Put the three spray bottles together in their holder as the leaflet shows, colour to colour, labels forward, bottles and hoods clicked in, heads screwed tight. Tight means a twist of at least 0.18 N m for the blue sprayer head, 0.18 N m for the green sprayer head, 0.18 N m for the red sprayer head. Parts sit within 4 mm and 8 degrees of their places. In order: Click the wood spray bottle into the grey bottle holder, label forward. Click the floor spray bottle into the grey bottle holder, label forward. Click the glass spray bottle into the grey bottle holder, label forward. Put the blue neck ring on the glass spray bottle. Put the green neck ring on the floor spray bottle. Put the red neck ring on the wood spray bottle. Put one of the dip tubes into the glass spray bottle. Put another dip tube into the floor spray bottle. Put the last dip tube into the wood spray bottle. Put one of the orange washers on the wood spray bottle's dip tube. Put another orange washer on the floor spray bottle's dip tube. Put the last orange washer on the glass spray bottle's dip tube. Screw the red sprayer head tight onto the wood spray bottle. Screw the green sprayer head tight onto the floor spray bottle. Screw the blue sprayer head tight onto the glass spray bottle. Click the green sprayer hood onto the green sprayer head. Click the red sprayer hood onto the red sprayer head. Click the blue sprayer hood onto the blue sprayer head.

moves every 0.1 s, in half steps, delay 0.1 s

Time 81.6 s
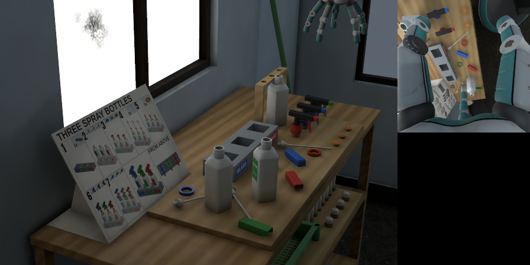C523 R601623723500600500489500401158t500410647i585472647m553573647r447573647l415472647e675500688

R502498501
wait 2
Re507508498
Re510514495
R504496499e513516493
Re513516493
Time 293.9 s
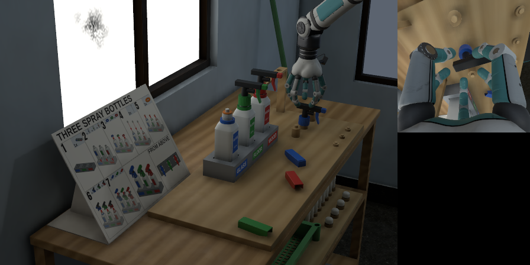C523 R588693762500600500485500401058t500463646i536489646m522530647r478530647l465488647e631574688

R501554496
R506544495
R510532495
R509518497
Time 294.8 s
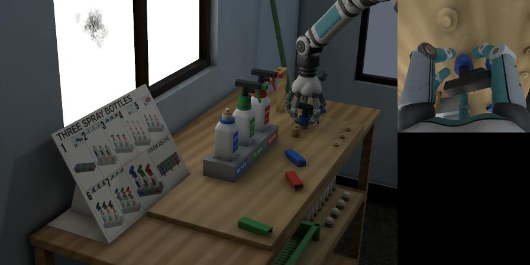C523 R589707761500600501486501401057t500464646i535489646m522529647r478530647l465488647e629580692

R501498498t500510500i490503500m494491500r506491500l510503500
Rt500510500i489504500m493491500r507490500l511504500
Rt500511500i489504500m493490500r507490500l511504500
Rt500510500i489504500m496495500l510503500
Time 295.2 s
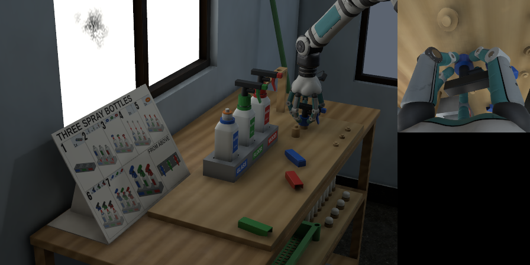C523 R589707761500600501486501401036t500474647i526492647m515521647r484521647l475492647e629580692

Rt500504498i495501498m496494497r504495497l507502497
Rt500513491i481505488m487482487r512483487l520506487
Rt500522484i470509477m480472476r520473476l532510476
Rt500526483i466511474m477470473r521471474l535511473
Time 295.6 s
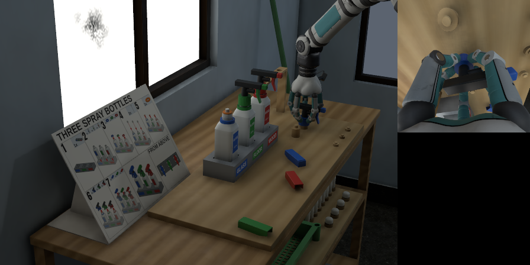C523 R589707761501600501486501401030t500477647i523493647m514519648r487518647l478493648e629580692

Ri467510476m478471474r521473475
Rm478472475l534510475
Ri467509477l534509475
hold
R501494498
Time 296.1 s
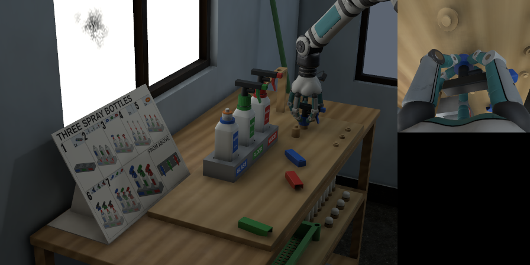C523 R589707761500600501486501401028t500478646i522494646m513518647r487517646l478494646e629580692

R501480498
R501462498
R501450496
R500444494
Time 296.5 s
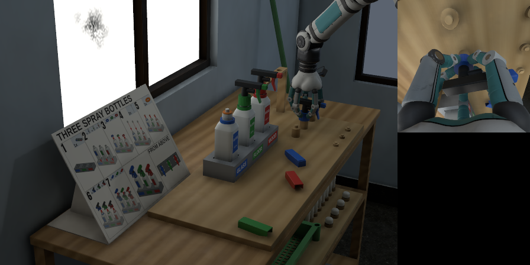C523 R589701761500600501486501401028t500478646i522494646m513518647r487517646l478494646e630578690

R494432477i467508477r522474476
R486416456
R482404438
R478400428497498501500
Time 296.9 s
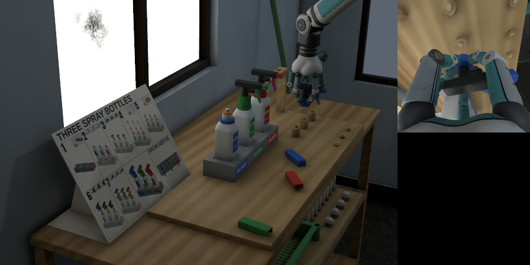C523 R587685754500600501486501401028t500478646i522494646m513518647r487517646l478494646e632568683

R475400425497496501500
R474402423
R470404420498496499500i467507477r522474476l535508475
R468408421498494499500
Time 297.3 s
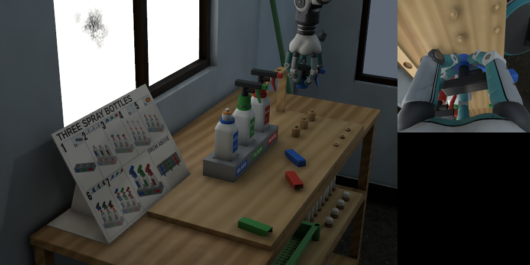C523 R581663738500600501488501401028t500478646i522494646m513518647r487517646l478494646e636555668

R458416418500492500500
R444426416498490499500
R430446414498486499500
R420464414498482499500
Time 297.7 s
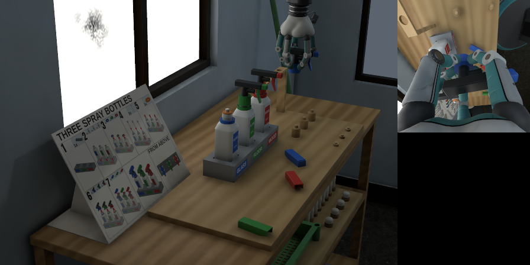C523 R570646719500600501495501400028t500478646i522493646m513517647r487517646l479494646e639547654

R411476416498480499500
R408486419498480499500
R408496419498480499500
R407508421498480499500
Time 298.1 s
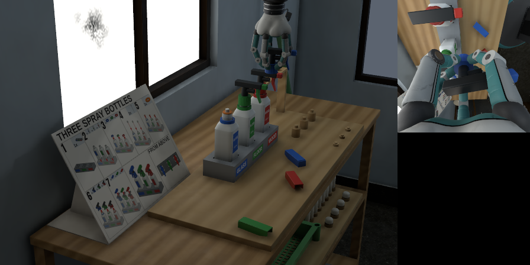C523 R547642698501600501512500401028t500478646i522493646m513517647r487517646l479494646e630549649

R409524423498482499500
R412540427498482499500i466506476m477473474r523475476l535507474
R420548433500484500500
R430552443500488500500
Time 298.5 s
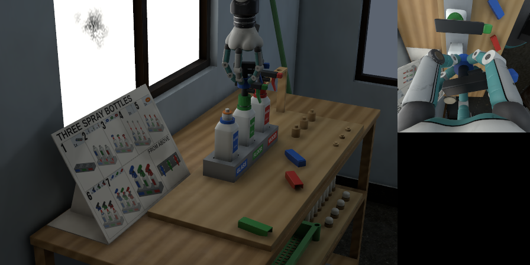C523 R529649684503600500524499403028t500478646i522493646m513517646r487517646l479493646e619555647

R452546460499492502500
R475538480499496502500
R492520493
R500506500
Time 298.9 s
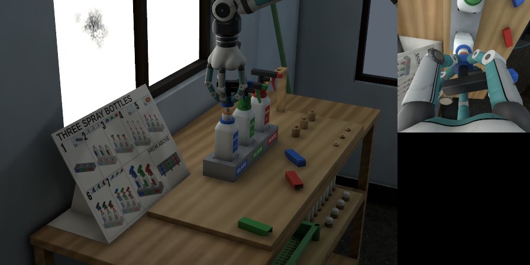C523 R519659676503600500529499404028t500478646i522493646m513517646r487517646l479493646e609563646

hold
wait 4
Rm477473475l536506474
hold
hold
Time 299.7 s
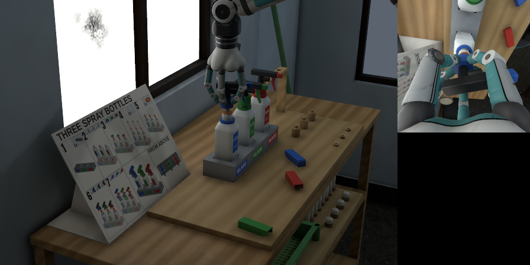C523 R519659676503600500529500404028t500478646i522493646m513517646r487517646l479493646e609563646

R506510502499494502500
R508522500498490506500
R508528500
R506524502
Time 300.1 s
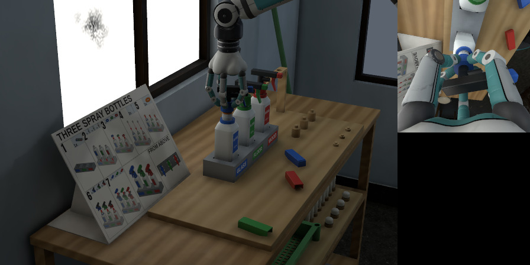C523 R519662676500600500533500406028t500478646i522493646m513517646r487517646l479493646e609562646

R502514501
R502502501
R504500501i466505477m476474476
hold
R504500501500506500500t500523486i468504480m478476479r522478480l534505477
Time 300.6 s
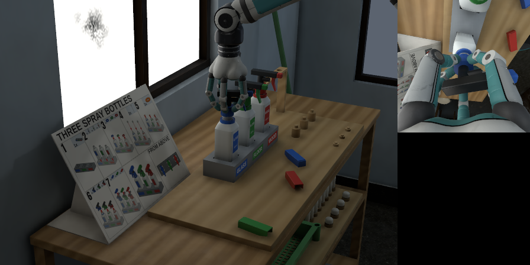C523 R519665676500600500533500406028t500478646i522493646m513517646r487517646l478493647e609563646

R502500501500544500500t500520489i473502484m480480483r520482484l530503481
R502500501500582500500t500516491i477500488m483484487r517486488l525502485
R504502501500600500500t500515493i479499490m484486489r516488490l524501487
R504502501500604500500t500514493i480499490m485488490r515489491l522502488
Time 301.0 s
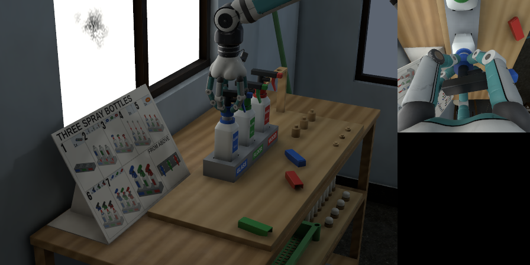C523 R519665676500600500493500400028t500477646i522492646m513517646r487517646l478492647e609563646

R504502501500604500500i481499491m486489491r514490492l521502489
R504502501500604500500t500513493i482499491m486490491r513491492
R504502501500604500500t500513494i483499492m486490492r512491493l520501490
R504502501500604500500t500512494m486491492l519501490
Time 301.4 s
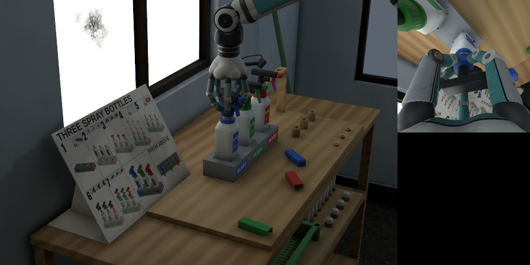C523 R519665676500600500431500428029t500477646i522492646m514517647r487517646l478492647e609563646

R504502501500604500500r512492493
R504502501500604500500
R504502501500604500500
R504502501500602500500
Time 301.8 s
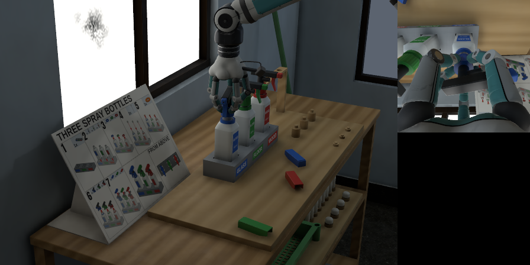C523 R519665676500600500400500498029t500477646i522492646m514518647r487517646l478492647e609563646

R504502501500602500500i484499493m487491493r511492494
R504502501500604500500
R504502501500604500500
R504502501500604500500
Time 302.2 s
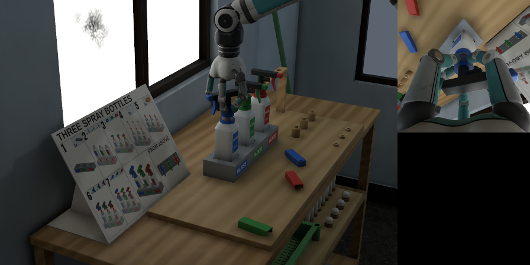C523 R519665677500600500428500569029t500477646i522492646m514518647r487517647l478492647e609563647

R504502499500604500500
R504502499500604500500
R503502499500604500500
R502502501501604498500
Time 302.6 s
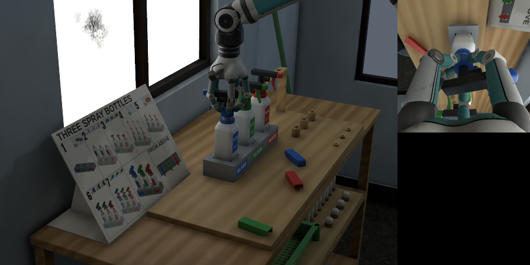C523 R519665677500600500498500600029t500477646i522492646m514518647r487517647l478492647e609563646

R502502501499604497500
R502502501500604500500m487492493r510491493l518502490
R504502499500604500500
R504502499500602500500
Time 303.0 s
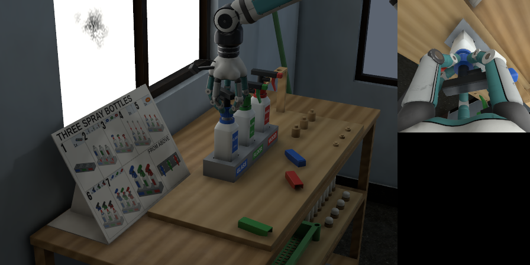C523 R519665677500600500569500572029t500477646i522492646m514518647r487517647l478492647e609563647

R504502501500602500500r510491494
R502502501500604500500t500511495i485501493m489491494r510492494l518502491
R502502501500578500500t500506497i493499497m494496497r505496497l509501496
R504502501500534500500t500499500i500500501m500500501r501500500l501500500
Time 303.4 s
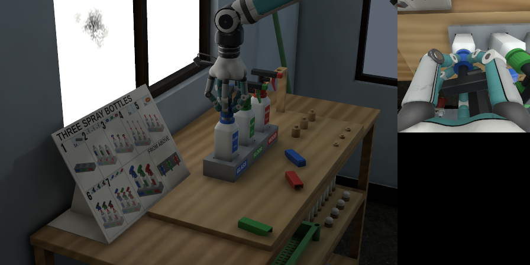C523 R519666676500600500600500503029t500477646i522492646m514518647r487517646l478492647e609563646

Ri500499500m500501500r500501500l499500500
Ri501499500m500501500r500501500
Rt500499500r500501500l500499500
Ri501499500m501501500r499501500l499499500
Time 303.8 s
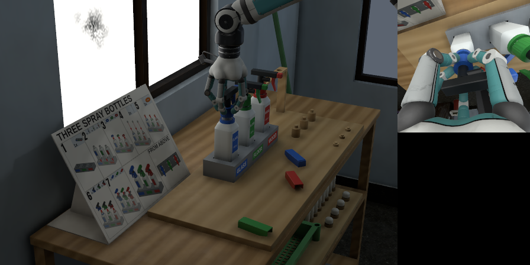C523 R519666676500600500599500488032t500475647i524492647m515519647r486519647l476492647e609563646

Rt500495500i505498500m504505500r497505500l495498500
Rt500490500i508498500m507510499r494510499l491497499
Rt500489500i510497500m507510500r493510500l490497500
Rt500493500i507498500m504507500r495507500l493498500
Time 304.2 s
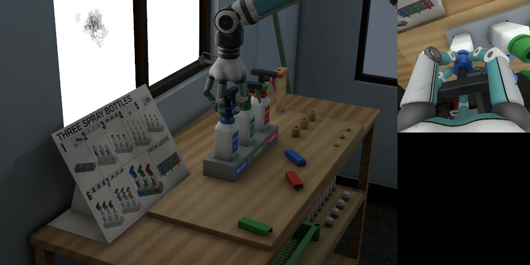C523 R520666676500600500599500488043t500470647i528490646m518523647r483523646l472490647e609563647

hold
Ri502500500
hold
hold
R501490498
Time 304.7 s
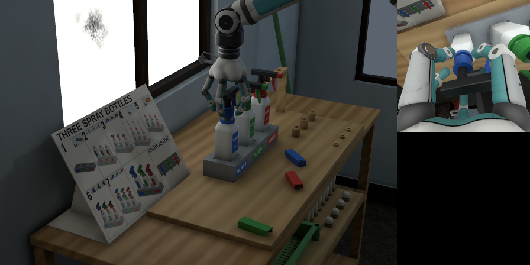C523 R520666676500600500599500488058t500463647i535488647m522530647r478530647l465488647e609563646

R499482496
R499466496
R499452496
R501440496498496499500
